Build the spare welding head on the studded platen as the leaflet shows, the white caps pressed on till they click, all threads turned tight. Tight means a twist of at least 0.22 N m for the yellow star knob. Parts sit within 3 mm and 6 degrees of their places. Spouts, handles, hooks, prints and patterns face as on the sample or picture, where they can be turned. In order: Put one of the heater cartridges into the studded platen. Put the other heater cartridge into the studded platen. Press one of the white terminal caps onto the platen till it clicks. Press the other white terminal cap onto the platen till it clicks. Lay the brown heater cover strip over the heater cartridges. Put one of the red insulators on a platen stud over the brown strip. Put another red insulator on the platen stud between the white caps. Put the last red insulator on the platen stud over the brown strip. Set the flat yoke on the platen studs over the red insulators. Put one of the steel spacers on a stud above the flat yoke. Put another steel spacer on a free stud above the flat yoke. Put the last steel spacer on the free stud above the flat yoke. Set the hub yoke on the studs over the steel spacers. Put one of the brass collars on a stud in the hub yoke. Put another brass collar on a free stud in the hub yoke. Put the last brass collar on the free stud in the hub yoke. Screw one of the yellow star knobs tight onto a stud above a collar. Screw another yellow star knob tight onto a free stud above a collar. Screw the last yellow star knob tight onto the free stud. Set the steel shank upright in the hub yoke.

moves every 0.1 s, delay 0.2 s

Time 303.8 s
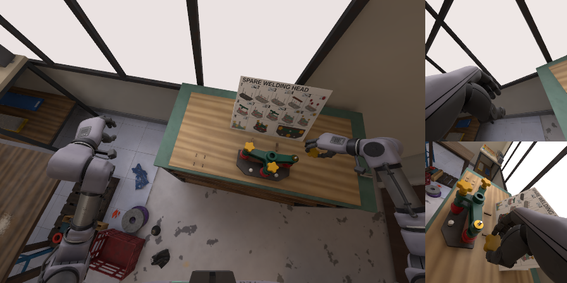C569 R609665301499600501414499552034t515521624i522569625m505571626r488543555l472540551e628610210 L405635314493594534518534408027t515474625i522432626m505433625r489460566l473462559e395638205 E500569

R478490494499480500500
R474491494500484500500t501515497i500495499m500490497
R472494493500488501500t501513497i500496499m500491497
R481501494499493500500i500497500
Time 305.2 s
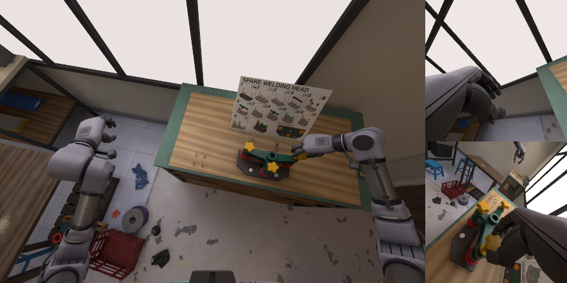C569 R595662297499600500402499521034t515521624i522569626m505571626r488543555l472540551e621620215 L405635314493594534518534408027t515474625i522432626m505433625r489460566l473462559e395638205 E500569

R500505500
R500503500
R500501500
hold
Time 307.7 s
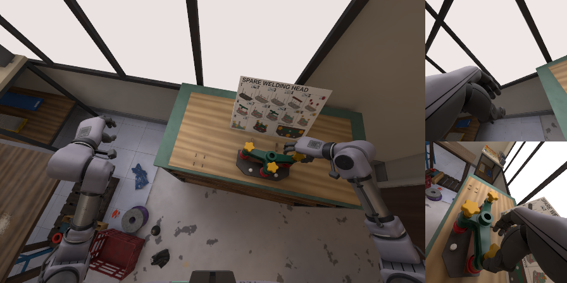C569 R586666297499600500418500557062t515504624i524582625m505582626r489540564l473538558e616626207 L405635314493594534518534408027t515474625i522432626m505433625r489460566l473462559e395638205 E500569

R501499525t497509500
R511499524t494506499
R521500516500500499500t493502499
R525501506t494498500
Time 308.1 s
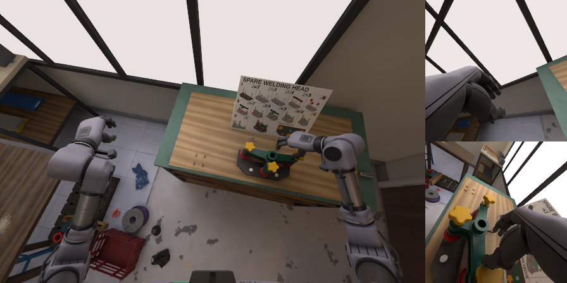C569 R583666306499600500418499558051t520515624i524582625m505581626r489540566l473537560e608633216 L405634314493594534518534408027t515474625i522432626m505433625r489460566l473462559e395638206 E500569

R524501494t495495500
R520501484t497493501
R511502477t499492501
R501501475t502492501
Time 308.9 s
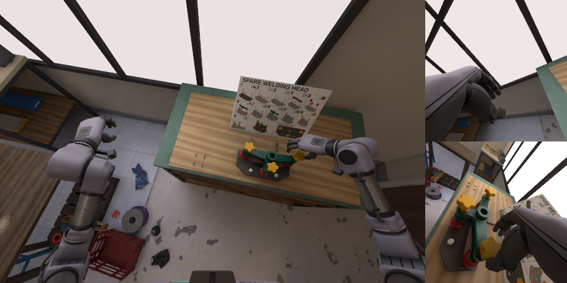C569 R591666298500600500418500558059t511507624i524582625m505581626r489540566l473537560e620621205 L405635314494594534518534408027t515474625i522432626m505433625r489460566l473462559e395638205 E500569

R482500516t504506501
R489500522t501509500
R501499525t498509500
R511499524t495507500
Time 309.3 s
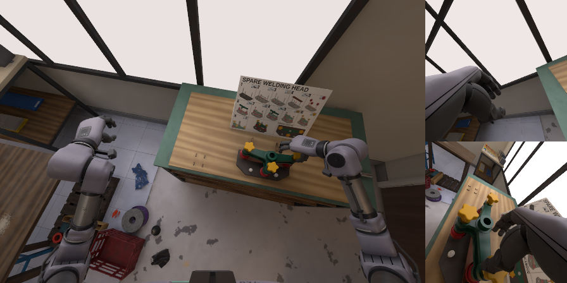C569 R583666300499600500419500558060t520506625i524582625m505581626r489540566l473537560e610632211 L405635314493594534518534408027t515474625i522432626m505433625r489460566l473462559e395638205 E500569

R521499516t493503500
R526501506t493498500
R525501494t495495500
R520501485t497492500
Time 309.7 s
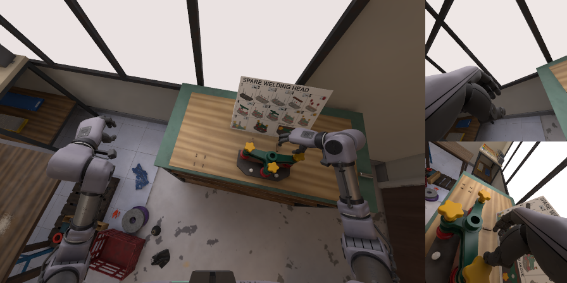C569 R587666308499600500419499558047t517519624i524582625m505581626r489540566l473537560e610631217 L405635314493594534518534408027t515474625i522432626m505433625r489460566l473462559e395638205 E500569

R511501478t499491500
R501502475t502491500
R489501477t504494500
R481501485t506497500
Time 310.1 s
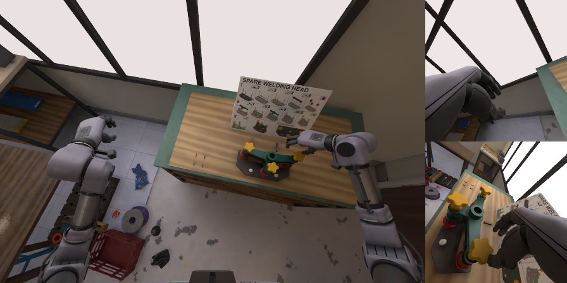C569 R593666302500600500418500558054t510512624i524582625m505581626r489540566l473537560e620622208 L405635314494594534518534408027t515474625i522432626m505433625r489460566l473462559e395638205 E500569

R477500496t506501500
R477500506t505504501
R482500515t503506501
R489500522t501508501
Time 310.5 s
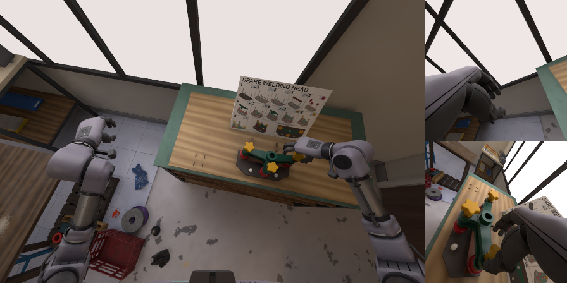C569 R586666297500600500418500558062t515504624i524582625m505581626r489540566l473537560e616626206 L405635314493594534518534408027t515474625i522432626m505433625r489460566l473462559e395638205 E500569

R501500525t498508500
R512499524t495507500
R521500516t493502499
R526501506t493498500
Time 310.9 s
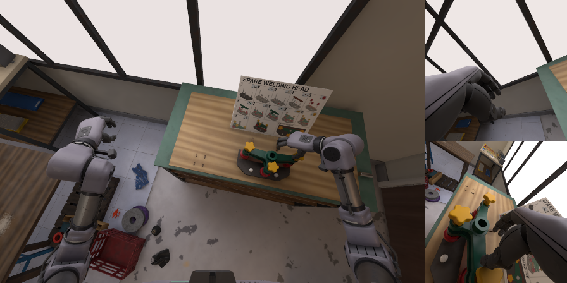C569 R583667305499600500419499558052t521514625i524582625m505581626r489540566l473537560e607633215 L405634314493594534518534408027t515474625i522432626m505433625r489460566l473462559e395638206 E500569

R525501494t494494500
R521501485t497492500
R512501478t499491500
R501502475t502491500
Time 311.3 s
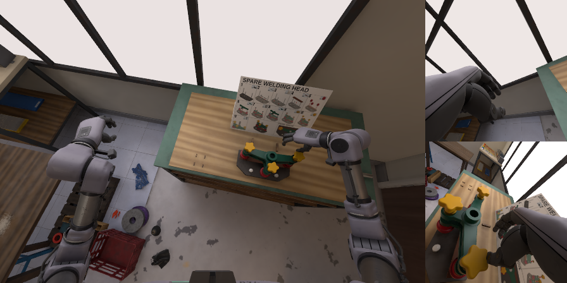C569 R591666307500600500418500558048t512518624i524582625m505581626r489540566l473537560e615627213 L405635314494594534518534408027t515474625i522432626m505433625r489460566l473462559e395638205 E500569

R489501478t504494500
R481501485t505497501
R477500496t506501501
R477500506t505504501
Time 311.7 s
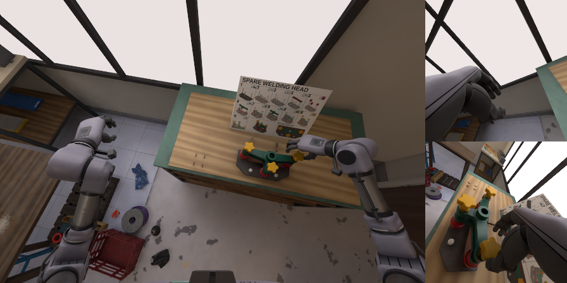C569 R591667298500600500418500558060t511506624i524582625m505581626r489540566l473537560e620622205 L405635314494594534518534408027t515474625i522432626m505433625r489460566l473462559e395638205 E500569

R482500516t504507500
R489500522t501509500
R501499525t498509500
R512499524t495507500
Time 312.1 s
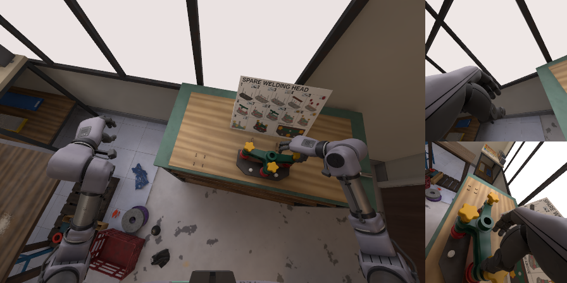C569 R582667301499600500419500558060t520506624i524582625m505581626r489540566l473537560e609632211 L405635314493594534518534408027t515474625i522432626m505433625r489460566l473462559e395638205 E500569

R521500516t494503500
R526501506t494498500
R525501494t495495500
R521502485t497492500
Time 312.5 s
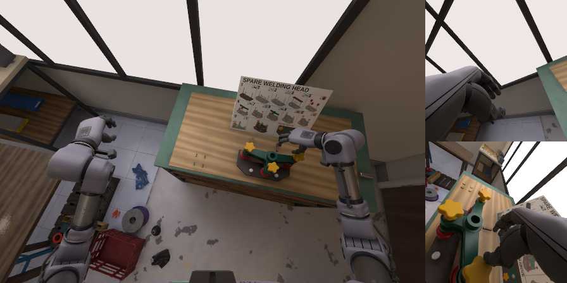C569 R587667308499600500419499558047t517519624i524582625m505581626r489540566l473537560e609631217 L405635314493594534518534408027t515474625i522432626m505433625r489460566l473462559e395638205 E500569

R511502478t499491500
R503502475t502491500
R503502478t504494500
R506502486500497500500t505497501
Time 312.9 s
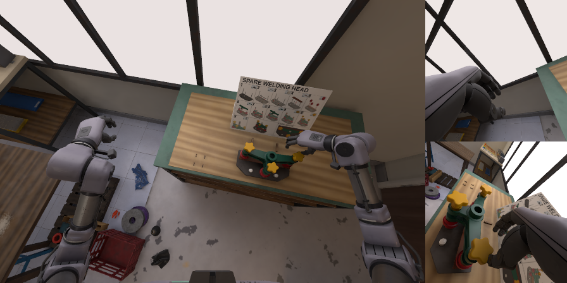C569 R593667302500600500418500558054t510512624i524582625m505581626r489540566l473537560e619623208 L405635314494594534518534408027t515474625i522432626m505433625r489460566l473462559e395638205 E500569

R507501494500481500500t504499501
R503500499500466500500t502503500
R499499501500472501500t501505500
R499499500500487501500t500504500
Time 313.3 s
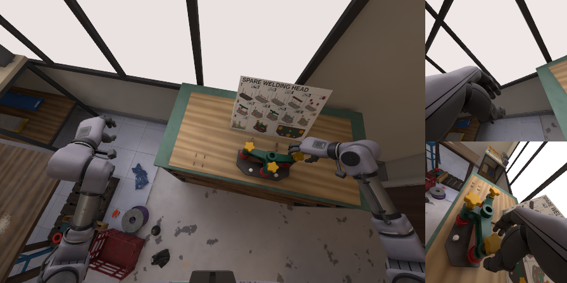C569 R595668297500600500410500543059t515508625i524582625m505581626r489540566l473537560e621621210 L405635314493594534518534408027t515474625i522432626m505433625r489460566l473462559e395638205 E500569

hold
hold
hold
hold
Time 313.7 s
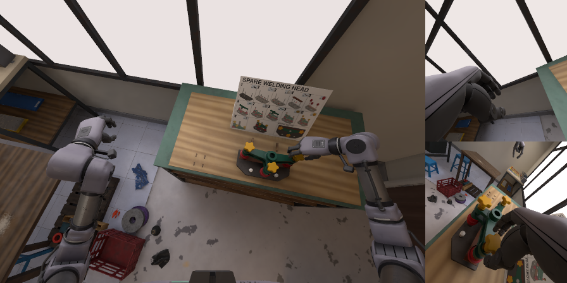C569 R595668297499600500403499526054t515512624i524582625m505581626r489540566l473537560e619622213 L405635314493594534518534408027t515474625i522432626m505433625r489460566l473462559e395638205 E500569

R500500500500496500500t500503500i500497500m500496500
R500500500500493500500t500505500i500495500m500494500
R500500500500494500500
Rt500504500i500495500m500494500
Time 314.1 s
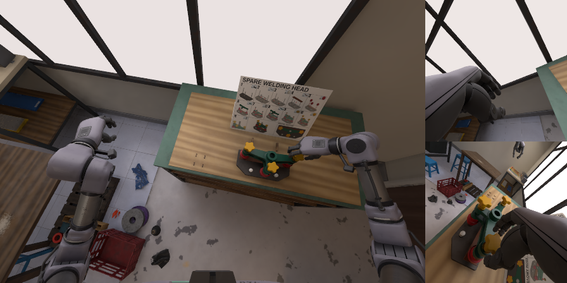C569 R595667297499600500403499523051t515513625i524580625m505579626r489540566l473537560e618623215 L405635314493594534518534408027t515474625i522432626m505433625r489460566l473462559e395638205 E500569

Rt500504500i500495500m500494500
Rt500504500i500495500m500494500
Rt500504500i500495500m500499499
R501500500500504499500t500504500i500495500
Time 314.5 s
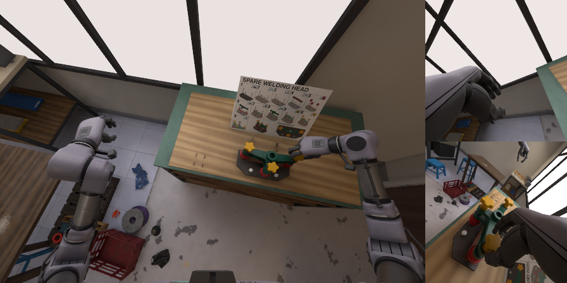C569 R595667297499600500402499519040t515518625i523574625m505573626r489540566l473537560e618623215 L405635314493594534518534408027t515474625i522432626m505433625r489460566l473462559e395638205 E500569

R501500500500523499500t500506499i500497500m500494498
R501501501499544499500t501519495i499491498m500487496r500500498l500500498
R501501500500556500500t503532490i499484496m500481494r500500497
R501501500501559500500t504536486i498479494m500479492l500500497
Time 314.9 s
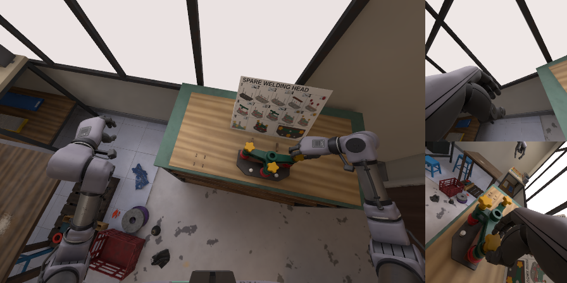C569 R595667297501600500408501539036t515521624i523573626m505572625r489540566l473537560e622619208 L405635314493594534518534408027t515474625i522432626m505433625r489460566l473462559e395637205 E500569

R500500500501557500500r500500497
R500500501501558500500r500500497l500500498
R500500501501558500500l500500498
R501500501501559500500r500500497l500500498
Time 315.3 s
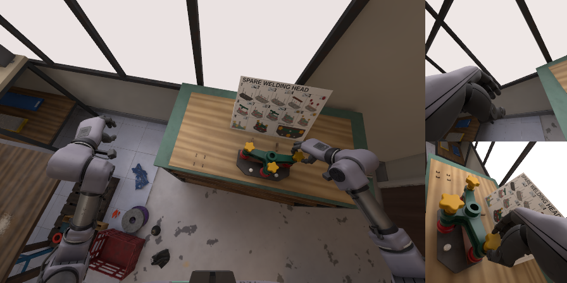C569 R595668297500600499464501593032t515524624i523572625m505570625r489540562l473537556e617624195 L405635314494594534518534408027t515474625i522432626m505433625r489460566l473462559e395638205 E500569

R501500501500559499500
R502500501500560499500m500481493r500501497l500501498
R502500500499561499500
R503500499499556499500t512536486m500484494r500501498l500501498
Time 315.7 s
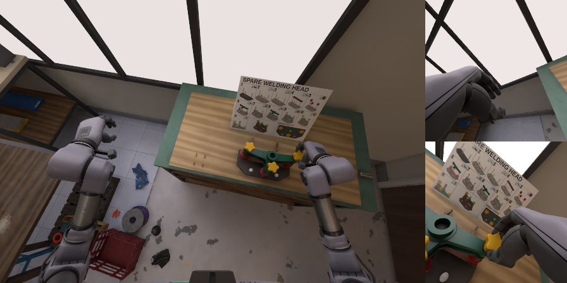C569 R595668298499600500543500590032t511523624i523571625m505569625r489540559l473537554e581648200 L405635314493594534518534408027t515474625i522432626m505433625r489460566l473462559e395638205 E500569

R502499499499537499500
R502499498499516499500t517537486r500501499l500501498
hold
Rt520537486r500502499l500501499
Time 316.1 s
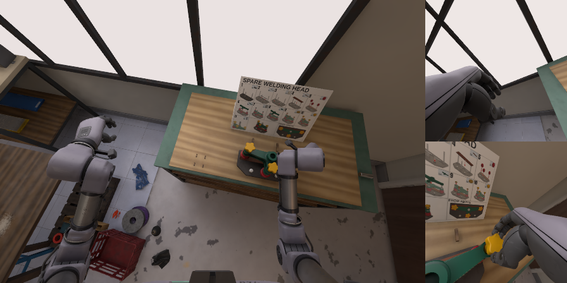C569 R595668298499600501587500549031t505523623i523571625m505569625r488541556l473539552e563651211 L405634314493594534518534408027t515474625i522432626m505433625r489460566l473462559e395638205 E500569

R502499498499501499500t514529492i499485496m500487496r500501500
R502500498499497500500t505510499i499495499m500496499r500499500
R502500498499493500500t499500500i500501500m500501500l500499501
Rt499500500
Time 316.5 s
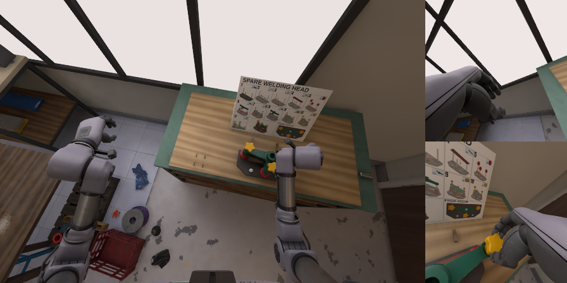C569 R595668298500600501587500549032t506523623i523571625m505569625r488543556l472540551e563651211 L405635314493594534518534408027t515474625i522432626m505433625r489460566l473462559e395638205 E500569

R501499498500498500500t499500499i500501500m500501500
R500497499t499500499m500501500
R500494499t499498499i500502500m500503500
R500488500t502493500i501505500m500507500r500499503l500500502
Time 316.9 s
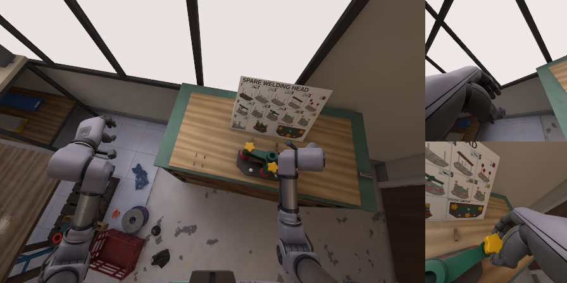C569 R595667298500600501584500554036t506520623i523574626m505570625r488542556l473539552e565651210 L405635314493594534518534408027t515474625i522432626m505433625r489460566l473462559e395638205 E500569

R500484500500497500500t506492501i501509499m500510500r500499505l500499504
R500488500500481500500t507493501i501509499m500509500r500499507l500499505
R501495500500463500500t506497501i500504500m500505500r500499506l500499505
R502499499500454500500r500500505
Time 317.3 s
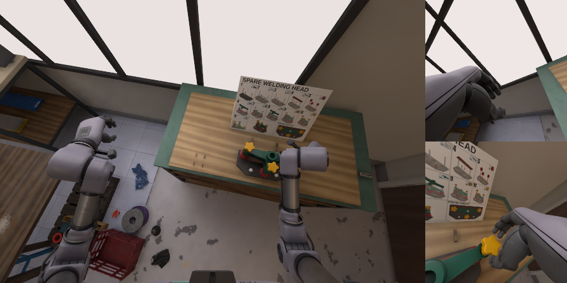C569 R595663298500600501582500558050t509514623i524581625m505578625r489540560l473538555e568651210 L405635314493594534518534408027t515474625i522432626m505433625r489460566l473462559e395638205 E500569

R501499500500454500500t503500500i500497500l500500502
R499499500500469500500t502500500l500500501
Rl500500501
hold
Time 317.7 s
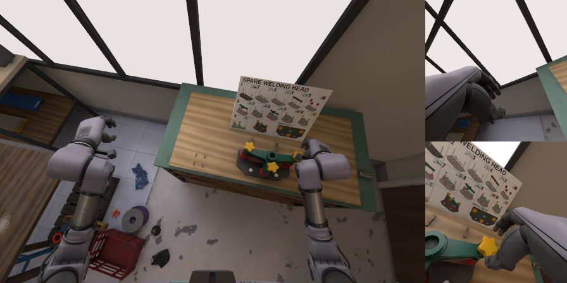C569 R596662298501600500535500594054t514512624i524582625m505581625r489540565l473537559e594642198 L405635314494594534518534408027t515474625i522432626m505433625r489460566l473462559e395637205 E500569

hold
hold
hold
hold
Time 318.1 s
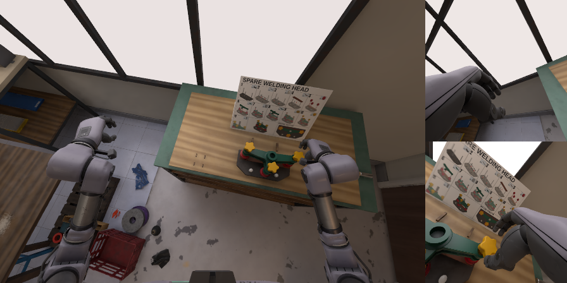C569 R596662298500600500531500595054t515512624i524581625m505581625r489540566l473537559e596641198 L405635314493594534518534408027t515474625i522432626m505433625r489460566l473462559e395638205 E500569

Rt500498501i500503501m500496498
Rt500490501i501511502m500482489
Rt500482500i502517501m500468471
Rt500480498i501516499m500468458
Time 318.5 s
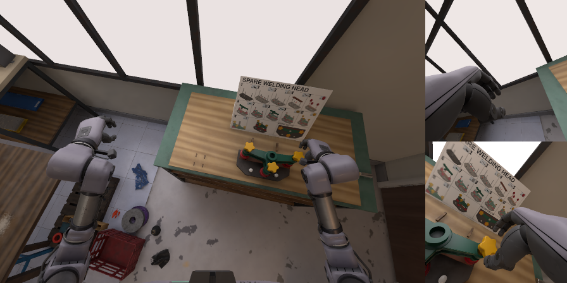C569 R596662298500600500531500595056t515509625i524586626m505575622r489540566l473537559e595641198 L405635314493594534518534408027t515474625i522432626m505433625r489460566l473462559e395638205 E500569

Rt500485498i501512498m500483464
Rm500494478
hold
Rm500499496
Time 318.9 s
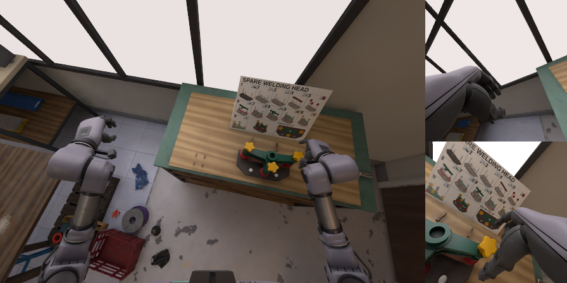C569 R596662298500600500531500595071t515488623i526604625m505544578r489540566l473537559e595641198 L405635314493594534518534408027t515474625i522432626m505433625r489460566l473462559e395638205 E500569

hold
B503493496
B507481488
R502499501 B513467479
B518455472
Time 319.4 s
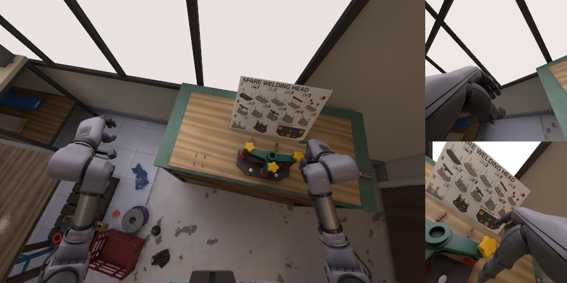C569 R597662297500600500532500595071t515488623i526605625m505543574r489540566l473537559e598641197 L406634315493594534517534408027t515474625i522432626m505433625r489460566l473462559e398637208 E500569

B521445467
B523441465
B523440463
B522444465
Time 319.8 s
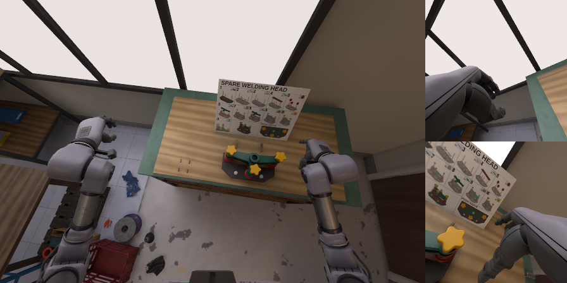C569 R607663299500600500533500594071t515488623i526605625m505543574r489540566l473537559e607642199 L416636320494594534515534407027t515474625i522432626m505433625r489460566l473462559e408639215 E500569

B519450469
B516460475
B511473483
B505488492
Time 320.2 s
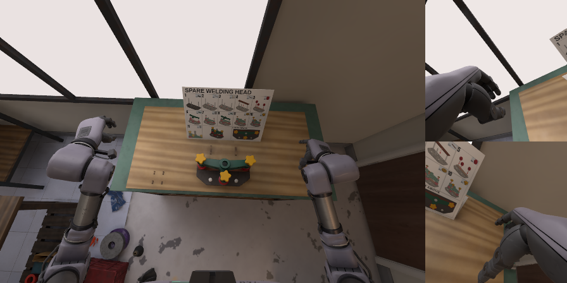C568 R601663299500600500534500594071t515488623i526605625m505543574r489540566l473537559e600642198 L411636320494594534515534407027t515474625i522432626m505433625r489460566l473462559e400639213 E500569

hold
hold
hold
hold
